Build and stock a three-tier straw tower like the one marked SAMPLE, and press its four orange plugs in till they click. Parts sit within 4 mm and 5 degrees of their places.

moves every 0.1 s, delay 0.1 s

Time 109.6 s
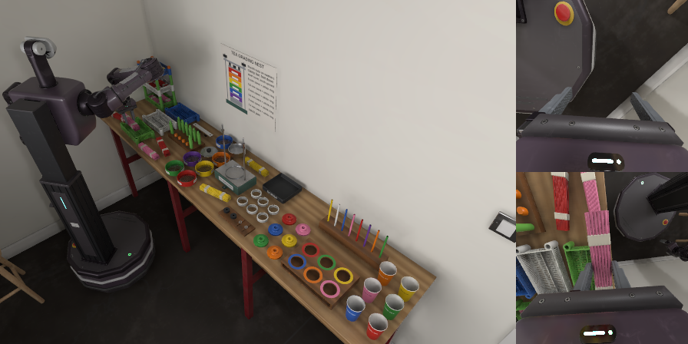C541 R310788693500600500424500435035e371690660 L190928639500600500402500520110e187783647

hold
hold
hold
hold
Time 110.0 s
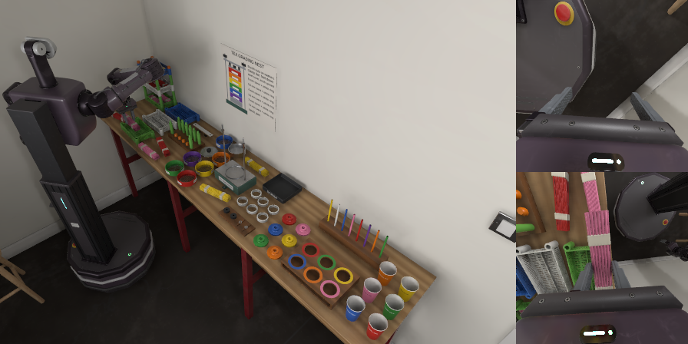C541 R311788693500600500424500435035e371690660 L191928639500600500402500520110e187783646

hold
hold
hold
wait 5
R501504506
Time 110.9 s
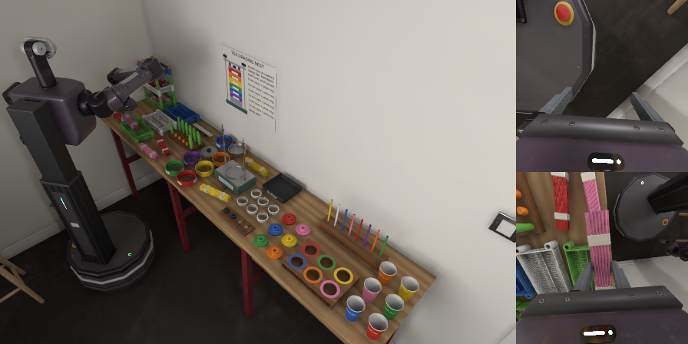C541 R311788693500600500424500435035e371690660 L190928639500600500402500520110e187783647

R503509514
R504516524500501500500
R505521531
R505521530
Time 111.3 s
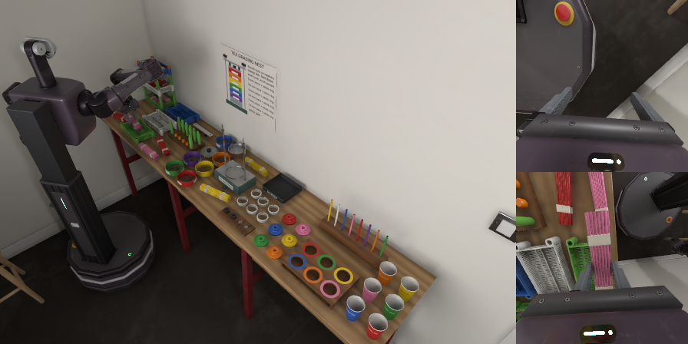C541 R312793701500600500424500435035e369692663 L190928639500600500402500520110e187783647

R505516524
R503510515501501500500
R502506508e493501506
R501502504
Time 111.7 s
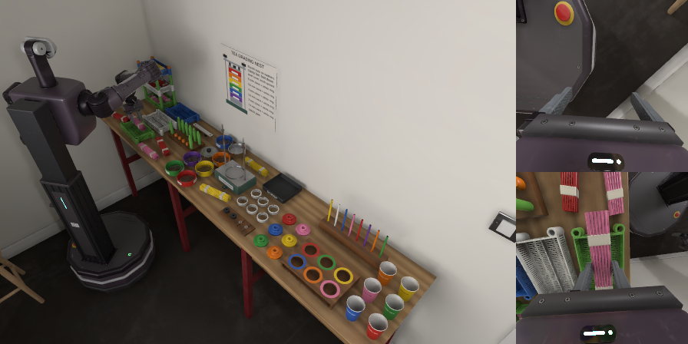C541 R313800710500600500423500436035e365697668 L190928639500600500402500520110e187783647

hold
hold
hold
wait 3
R498505507
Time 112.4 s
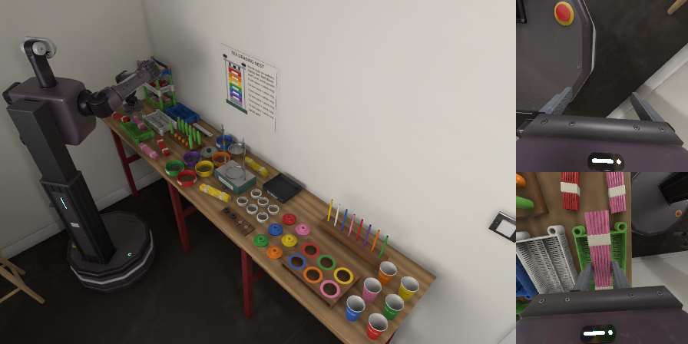C541 R313801711500600500423500436035e364696669 L190928639500600500402500520110e187783646

R496512516
R495519524
R494523528499499500500
R495523522
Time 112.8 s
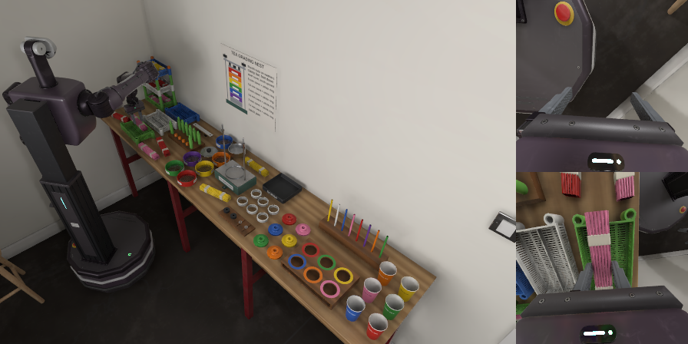C541 R312807719500600500423500436035e359700673 L190928639500600500402500520110e187783646

R497521512
R500523505
R502525502
R503520500e493509504
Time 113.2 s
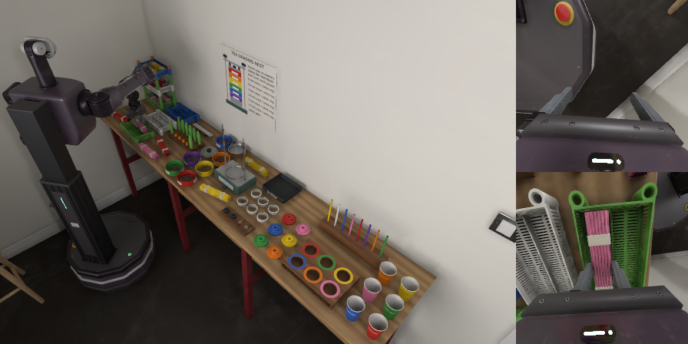C541 R310818725500600499424499435035e353707678 L190928639500600500402500520110e187783646

R502513500e496505503
R501505500
hold
hold
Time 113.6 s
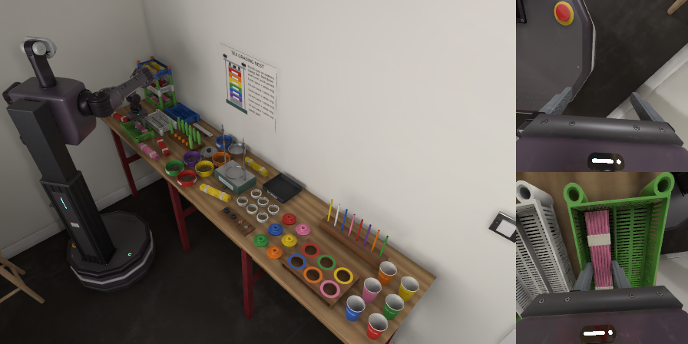C541 R311823725500600499424499435035e351710679 L190928639500600500402500520110e187783646

R500500499501500500503
hold
R500499499500500500500
hold
hold
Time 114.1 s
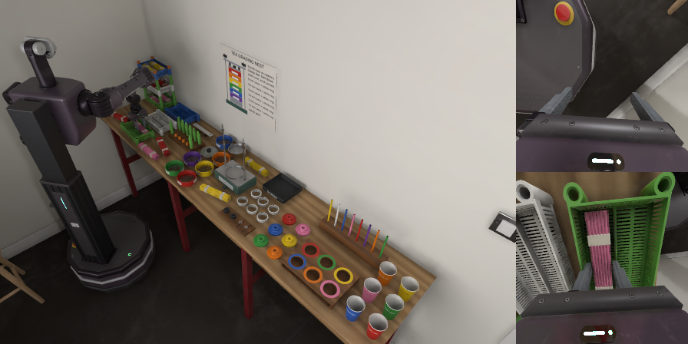C541 R311823725500600500424500435038e351710679 L190928639500600500402500520110e187783646

hold
hold
R501491499
R501483499
R500480499
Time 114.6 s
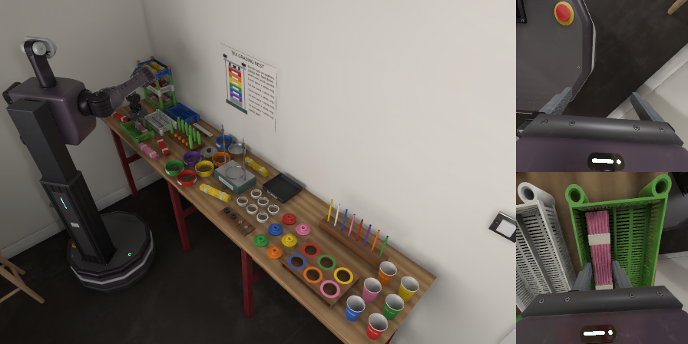C541 R311820725500600500424500435038e352709679 L190928639500600500402500520110e187783646

R501481497
R504485488
R508489478500499500508
R515491464500498500500
